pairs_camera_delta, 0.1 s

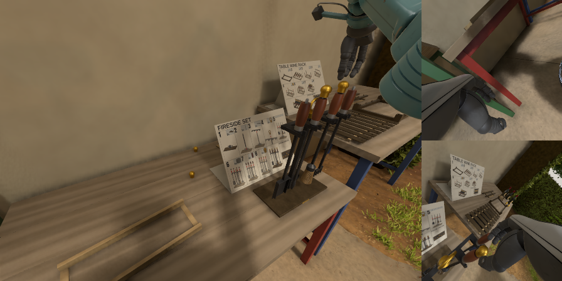R 391 -195 502, 3 86 51, 80 -33 51, 40, tips 15 20 125, 21 74 125, 4 75 125. L -389 747 143, 0 86 51, 27 49 -83, 49, tips 15 -15 124, 21 -79 126, 4 -79 125. Base. Head -15 31. Camera 1198, 0 -86 -51

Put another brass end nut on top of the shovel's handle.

R: position x=+2 y=+1 z=+0 rotation rx=-0.2 ry=+0.0 rz=+0.0 grip=+1 thumb thumb_x=+0 thumb_y=+0 thumb_z=+0 index index_x=+0 index_y=+0 index_z=+0 middle middle_x=+0 middle_y=+0 middle_z=+0 | L: position x=+0 y=+0 z=+0 thumb thumb_x=+0 thumb_y=+1 thumb_z=+0 index index_x=+0 index_y=+0 index_z=+0 middle middle_x=+0 middle_y=+0 middle_z=+0 | base forward=+0 left=+0 turn_left=+0.0
